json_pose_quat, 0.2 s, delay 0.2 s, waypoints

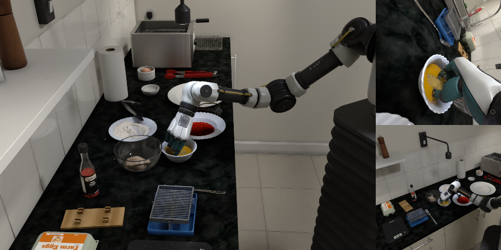R 585 -394 27, 28 -20 -94, 57 82 0, 11, tips 15 29 125, 15 65 126, 6 44 72, -10 40 63, -21 40 57. Base. Camera 1047 695 818, -37 -78 -50, -90 44 -3
{"arm": {"position": [0.585, -0.394, 0.027], "rotation": [0.167, 0.295, 0.939, -0.052], "gripper": 0.011, "thumb": [0.015, 0.029, 0.125], "index": [0.015, 0.065, 0.126], "middle": [0.006, 0.044, 0.072], "ring": [-0.010, 0.040, 0.063], "little": [-0.021, 0.040, 0.057]}, "base": [0.000, 0.000, 0.000]}

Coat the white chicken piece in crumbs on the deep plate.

{"arm": {"position": [0.584, -0.393, 0.024], "rotation": [0.167, 0.290, 0.941, -0.051], "gripper": 0.000, "thumb": [0.016, 0.035, 0.123], "index": [0.016, 0.058, 0.124], "middle": [0.006, 0.044, 0.067], "ring": [-0.010, 0.041, 0.060], "little": [-0.021, 0.040, 0.054]}}
